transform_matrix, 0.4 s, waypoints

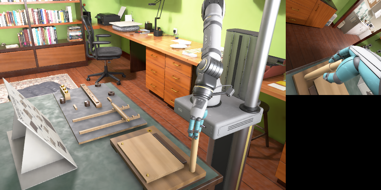R 357 272 189, -1 -1 -100, 88 47 -1, 27, tips 13 20 105, 19 60 106, 5 59 106. Base. Camera 823 752 620, -44 -80 -42, -88 48 0
matrix: -0.467 0.884 -0.006 0.357 0.884 0.467 -0.006 0.272 -0.003 -0.008 -1.000 0.189; gripper: 0.027; thumb: 0.013 0.020 0.105; index: 0.019 0.060 0.106; middle: 0.005 0.059 0.106
base: 0.000 0.000 0.000

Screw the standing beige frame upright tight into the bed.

matrix: -0.995 0.095 0.003 0.360 0.095 0.995 -0.003 0.271 -0.003 -0.003 -1.000 0.188; thumb: 0.013 0.019 0.105
